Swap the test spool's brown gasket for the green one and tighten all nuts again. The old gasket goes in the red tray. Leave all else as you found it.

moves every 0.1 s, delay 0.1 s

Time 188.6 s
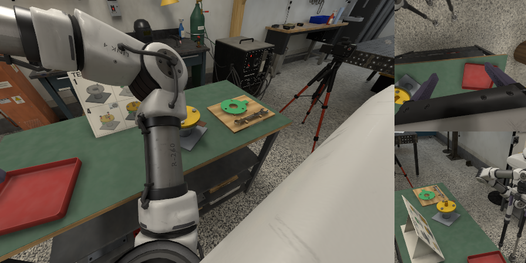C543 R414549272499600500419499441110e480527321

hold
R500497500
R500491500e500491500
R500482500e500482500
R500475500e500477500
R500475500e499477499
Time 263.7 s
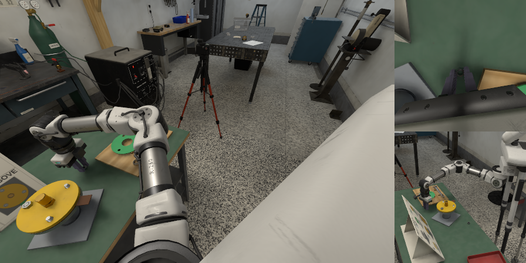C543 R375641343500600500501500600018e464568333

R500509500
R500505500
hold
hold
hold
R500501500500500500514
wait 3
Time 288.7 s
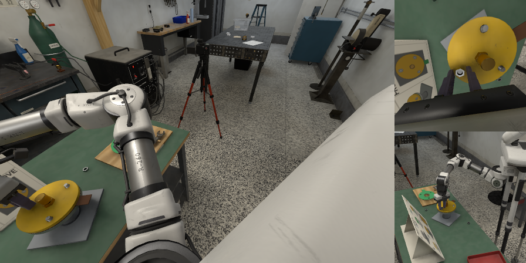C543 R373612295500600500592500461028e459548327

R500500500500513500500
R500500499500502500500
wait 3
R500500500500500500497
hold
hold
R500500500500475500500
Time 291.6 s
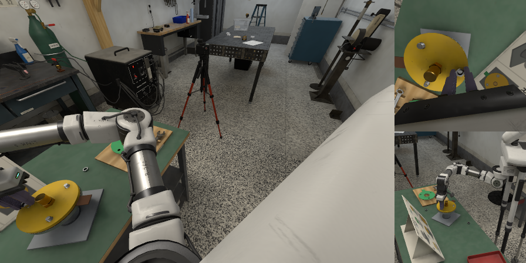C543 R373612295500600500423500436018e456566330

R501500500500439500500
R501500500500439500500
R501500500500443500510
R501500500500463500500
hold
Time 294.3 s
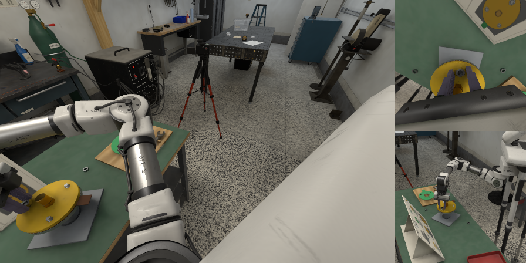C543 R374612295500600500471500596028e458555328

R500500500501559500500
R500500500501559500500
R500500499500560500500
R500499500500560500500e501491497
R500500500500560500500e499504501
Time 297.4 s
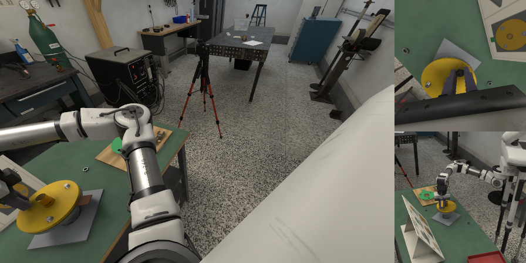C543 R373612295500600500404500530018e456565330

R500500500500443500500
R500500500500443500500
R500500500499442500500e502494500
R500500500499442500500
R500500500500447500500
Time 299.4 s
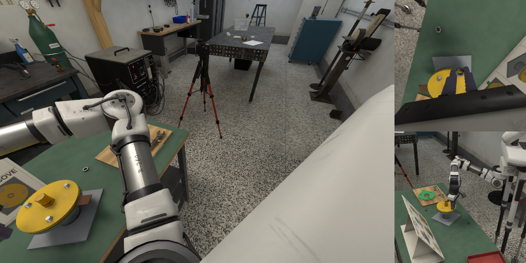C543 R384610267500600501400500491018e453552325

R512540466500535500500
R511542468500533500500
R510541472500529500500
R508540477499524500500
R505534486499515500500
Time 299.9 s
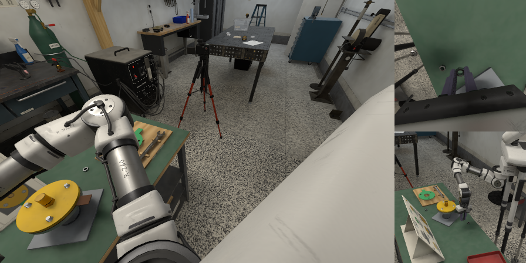C543 R389630252500600500409500542018e444555322

R502528494
R501520499
R500514500500500501514
R500507500
hold
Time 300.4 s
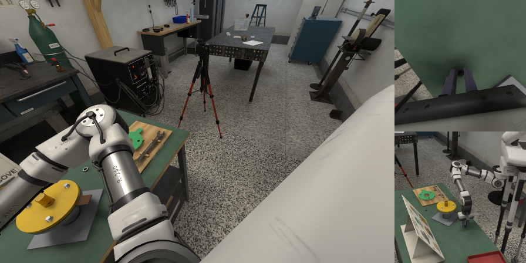C543 R390642250500600500413500550019e441560321

hold
hold
hold
R500492501
R500482501
R500471504
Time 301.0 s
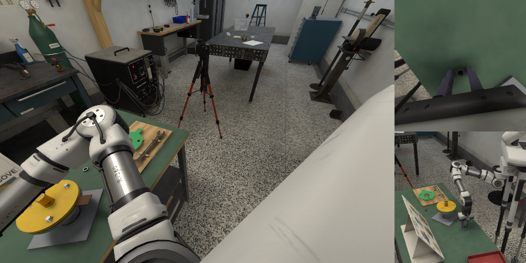C543 R390639250500600500413500550032e442558321

R499465509501499500513
R499461518
R499460527500498499500
R499460532499497499500
R499460533500497500500
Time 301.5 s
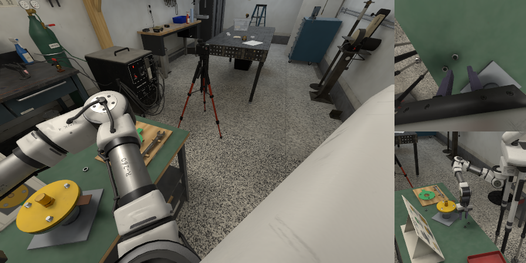C543 R389618261500600500412500547045e453549325

R498463535500497500500
R498467538500496500500
R498473542500496499500
R498478545500496499500
R498484544500496500500
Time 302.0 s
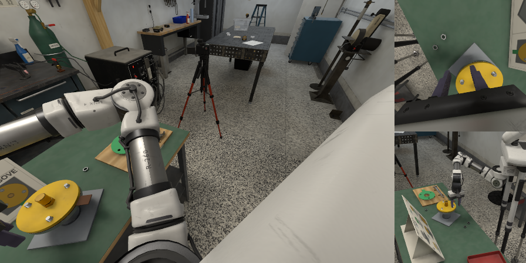C543 R388603279500600500409500542045e466546328

R498490540500496500500
R498495532501497500500
R499498523
R500499512
R500499505500500500500
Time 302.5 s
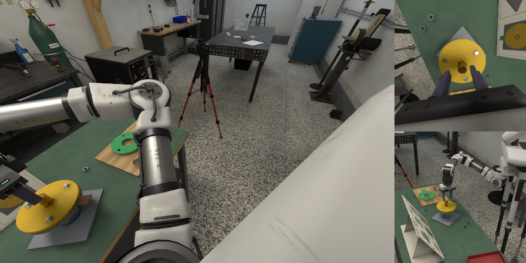C543 R387599296500600500407500537045e471548330

hold
hold
hold
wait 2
R499509499
R499517499
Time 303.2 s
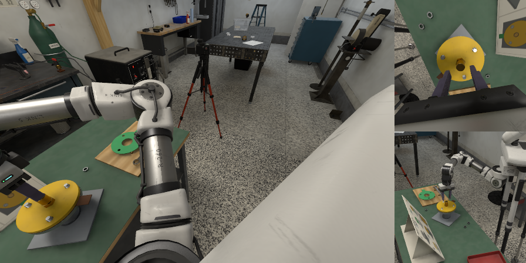C543 R387599297500600500407500537045e471548330

R499518500
R500514500
R500512500
R500511500
R500511500
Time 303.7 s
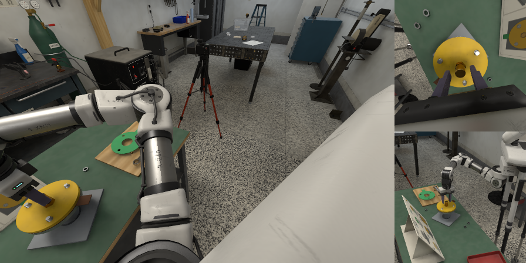C543 R387607297500600500407500537045e471552331

R500511500
R500507500
hold
hold
R500500500500500500460
R500500501500500500460
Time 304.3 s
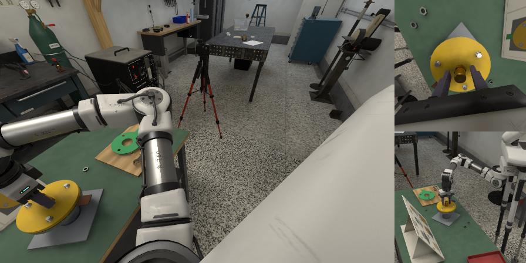C543 R387610296500600500407500537045e471553332

R500500501500500500460
hold
hold
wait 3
R500500500500500500462
hold
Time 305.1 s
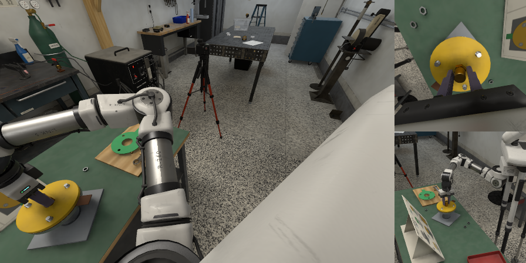C543 R387610297500600500407500537023e471553332

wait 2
R500493500
R500487500
R500480500
R499477498
R497471492
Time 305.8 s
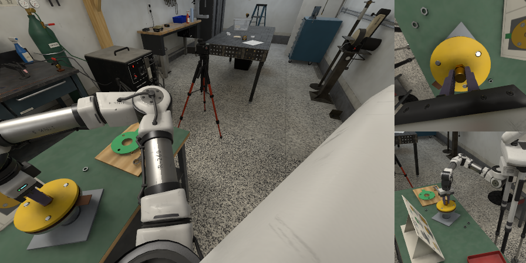C543 R387606297500600500407500537023e471551331

R492472484
R484480470
R477492456
R474497449
R474498449
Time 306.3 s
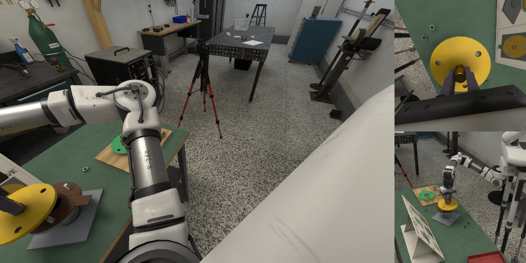C543 R378600279500600500407500537023e457546325

R475501451
R476508453
R479521459
R482533465
R483539469
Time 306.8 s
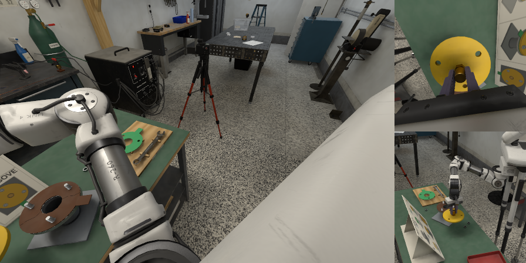C543 R367608258500600500407500537023e437549314

R484540470
R486537472
R489533477
R493526487
R498519495
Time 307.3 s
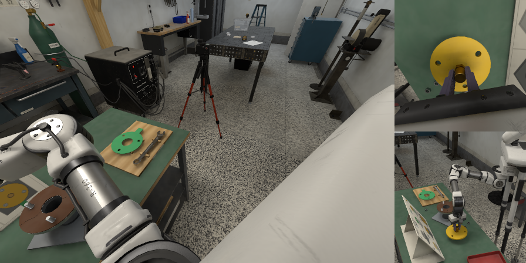C543 R360629243500600500407500537023e424559306

R500513500
R501513500500500500521
R500507500
hold
R501501501
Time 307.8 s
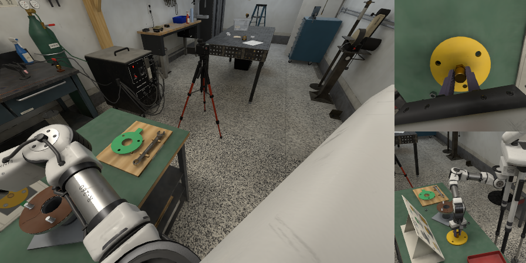C543 R359636243499600500407500537039e422562306

hold
R501501501
hold
hold
R500492500
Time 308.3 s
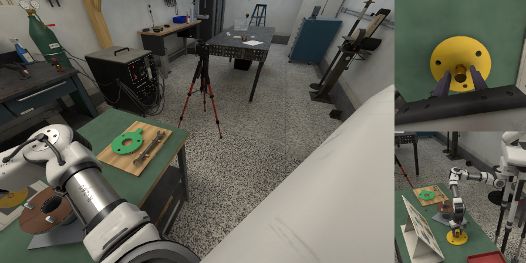C543 R359637243500600500407500537044e423562306

R500482500
R500476500
R502475502500501500506
R510474511501506500500
R520472522500511500500
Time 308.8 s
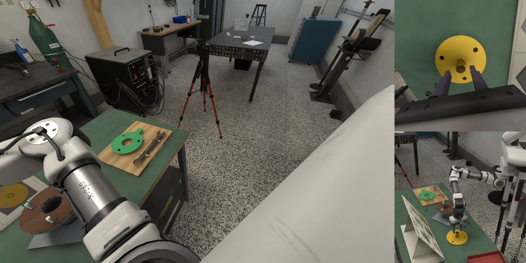C543 R361625245500600500408500540044e426556308

R528472531500516500500
R532474535500518499500
R532476535500519499500
R532477535500519499500e542495525
R534479537500520500500e544505526
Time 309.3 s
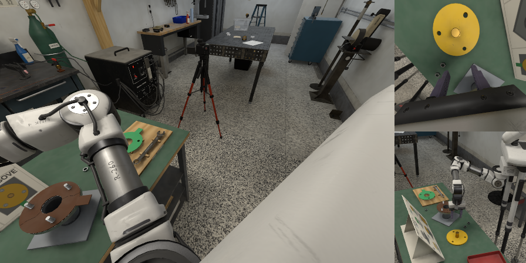C543 R378610264500600500428500570050e446548321

R535484539500520500500e547503523
R535490540500521499500
R536495540500522499500
R537498540500522499500
R536498540501521499500
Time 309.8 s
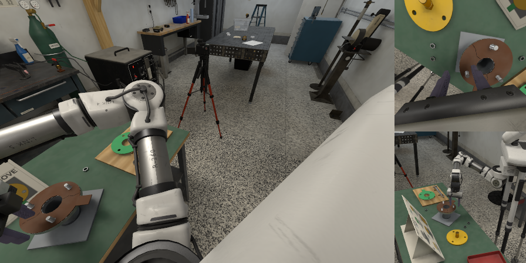C543 R395607283499600500457500590050e473547330

R533498537501519499500
R530498532500517500500
R524499525500514500500
R517499519500510500500
R509499510500505499500
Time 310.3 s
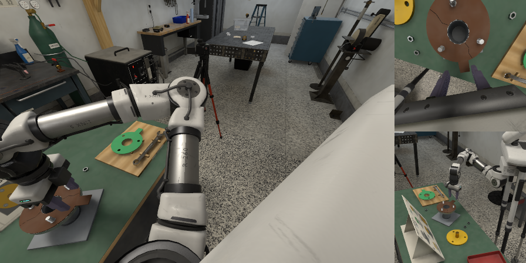C543 R409606299499600500484500599050e494546331

R503500503500502499500
hold
hold
hold
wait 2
R499510501
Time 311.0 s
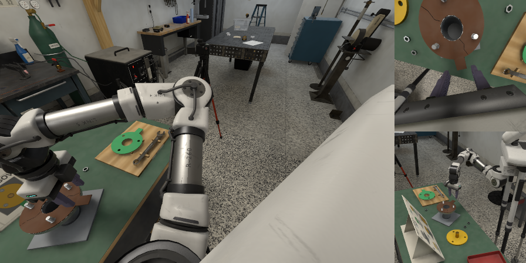C543 R410606300500600500486500599050e495546331

R499521501
R499523500
R500519500
R500515500
R500512500
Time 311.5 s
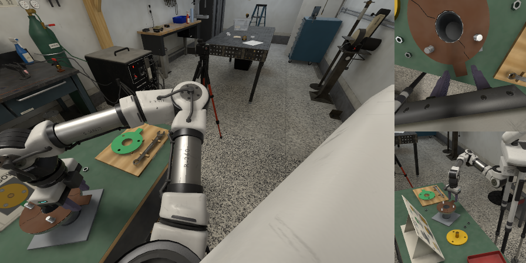C543 R410616300500600500486500599050e494550333

R500507500
hold
hold
R500500500500500500460
R500500500500500500460
R500500500500500500460
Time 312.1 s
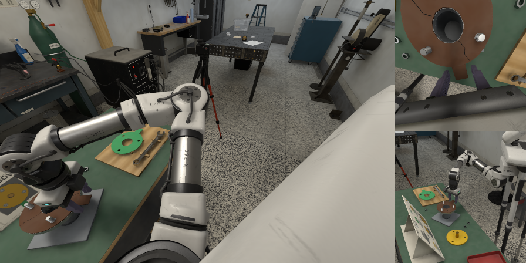C543 R410617300500600500486500599050e494551333

hold
R500500500500500500460
hold
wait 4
R500493500
R500487500
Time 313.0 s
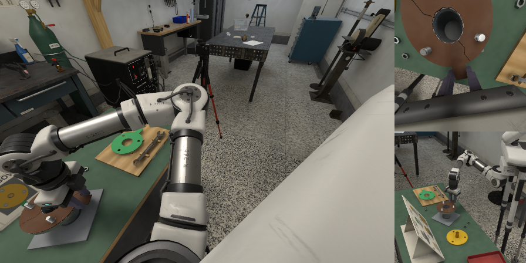C543 R410617300500600500486500599029e494551333

R500483500
R499483498
R496482491500499500500
R491483481500498500500
R485489466500496500500e470503502
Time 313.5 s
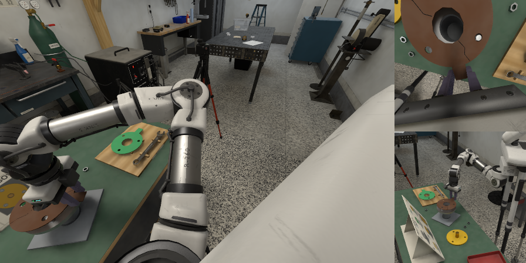C543 R409608297500600500485500599029e491546331

R480497454500495501500e456513503
R478502449500494500500e450508499
R477502448500494500500
R477502448500494501500
R477504448499494501500
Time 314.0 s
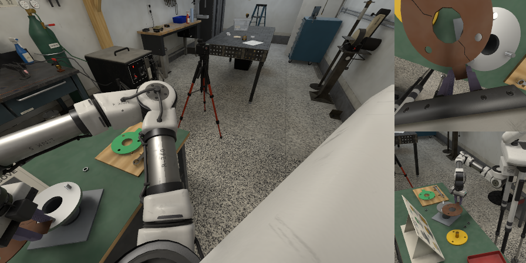C543 R398607273501600501475499597029e466547329

R477506448499494500500
R477506448500494500500
R478506448500494501500
R478505449499494501500
R478505449499494501500
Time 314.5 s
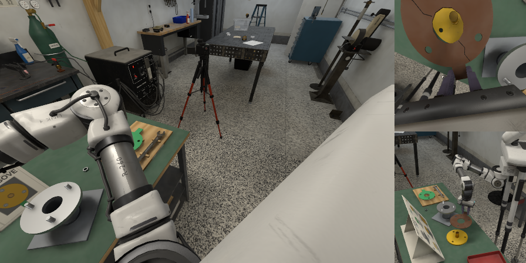C543 R385611243501600500464500593029e439546315

R477506449500494501500
R477506448500493501500
R478506448499494500500
R478505448499494500500
R477505449499494501500
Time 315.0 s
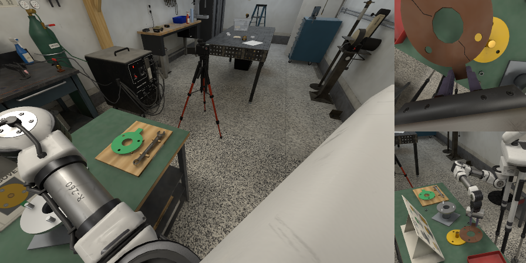C543 R375614218501600500455500589029e417548294

R477506449500494501500
R477506448500494501500
R478506448499494501500
R478505449499494501500
R478505452500494501500
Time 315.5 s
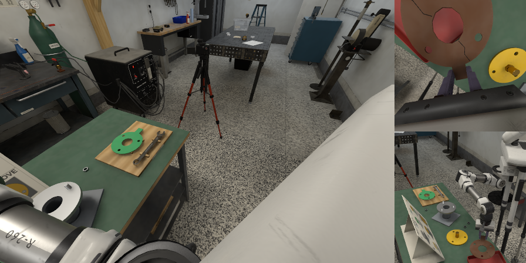C543 R363617190501600500445500583029e404553268

R480505456500495501500
R485504466499496501500
R489502476499497501500
R494501488
hold
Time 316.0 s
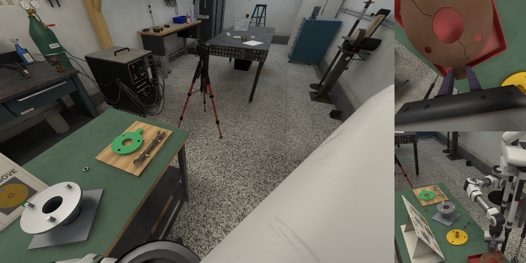C543 R355619171500600500439500579029e401557250

R499500501
hold
hold
hold
hold
R497512501
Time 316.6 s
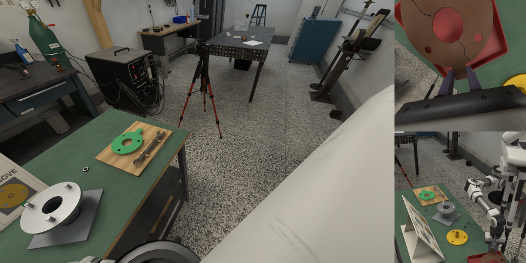C543 R355619171500600500439500579029e401557250

R495526502
R495536502
R497536501
R498530500
R499523500
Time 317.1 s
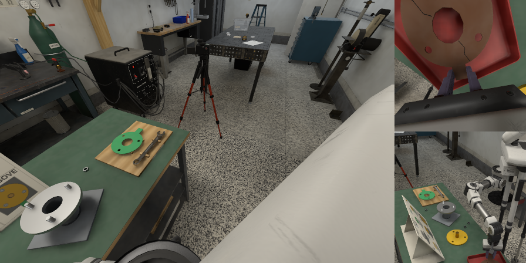C543 R353635172500600500438500579029e399566249

R500518500
R500514500500500500513
R500508500
hold
hold
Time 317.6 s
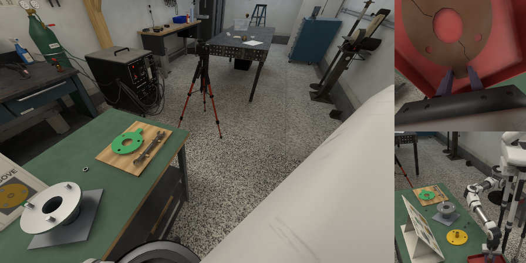C543 R353641172500600500438500579042e399569249

hold
hold
R500490500
R500481500
R500476499
R501476502500500500508
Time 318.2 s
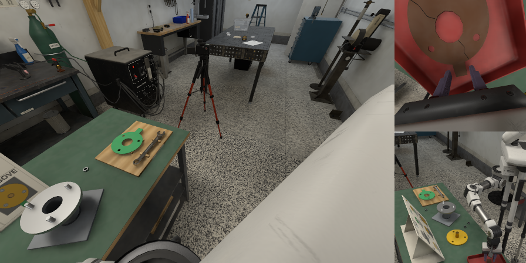C543 R353636172500600500438500579042e399565249

R505475516500499500500
R510477533500498500500
R515481550500497500500
R518484559500496499500
R520486563500496499500
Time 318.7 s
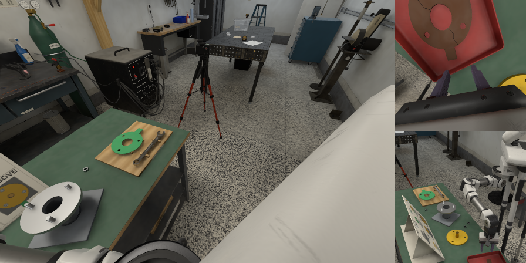C543 R358624188499600500436499577050e404557269

R520487563500496500500
R520487564500496500500
R520487564500495499500e533494554
R520487564500495499500e536496551
R520487564501496499500
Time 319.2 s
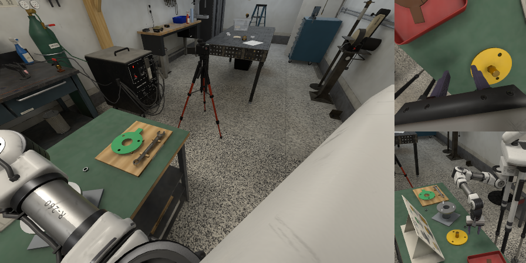C543 R368617221499600500430500571050e420552300

R520487563501496499500
R520487563500496499500
R520487564500496499500
R519487564500496500500
R519489563500496500500
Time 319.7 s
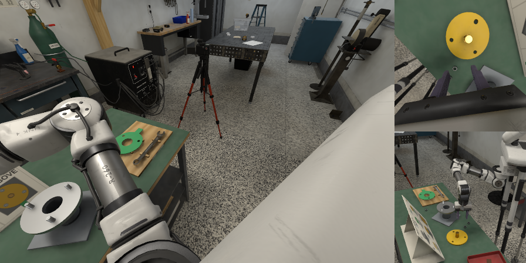C543 R378610254500600500425500566050e445551321

R520491563500496499500
R520495564500496499500
R520498564501496500500
R520500564501496500500
R520500564500496499500
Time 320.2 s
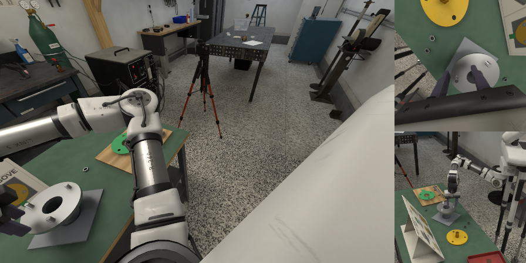C543 R389607291499600500420500559050e471554332

R519500564500496499500
R520500564500496500500
R520503563501496500500
R520506563501496500500
R519510563500496500500
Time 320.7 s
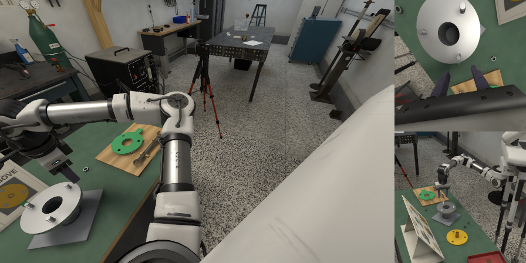C543 R399608322500600500416500554050e489559335

R519512563500496500500
R519513563500496500500
R519512563501496500500
R519513562501496500500
R519512562501496500500
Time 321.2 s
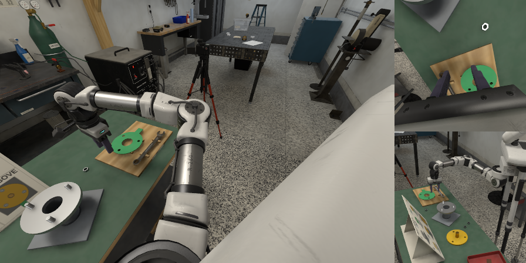C543 R409614355500600499412500548050e497565336

R519512563501496500500
R518513562501496500500
R516512556500496501500
R513510548
R510507537501498500500
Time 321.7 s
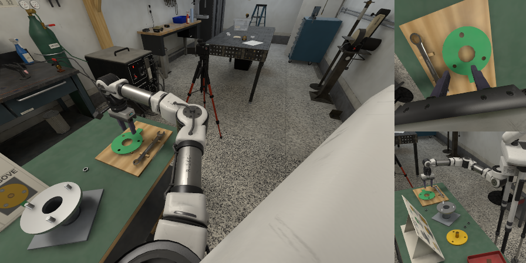C543 R419621389500600499409500541050e493569336

R506505526
R502502514501499500500
hold
hold
hold
